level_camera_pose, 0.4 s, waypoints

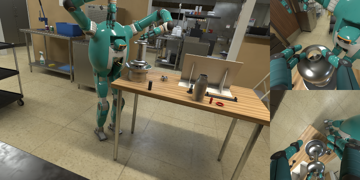R -165 84 1297, 0 100 0, -40 0 91, 66, tips 0 -42 145, 12 40 146, -12 41 147. L 75 147 1399, -87 47 -12, -3 18 98, 46, tips 0 27 147, 12 -43 147, -12 -31 146. Base. Camera 1336, 4 40 92, 99 -10 0
R459521574500600500460500591066t500500500i500500500m500500500 L519537600413547488497518598046t500500500i500500500m500500500 B500500500

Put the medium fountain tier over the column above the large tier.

Rt500499499i500501500 L517553599413547488497518598032t500493498m500510498
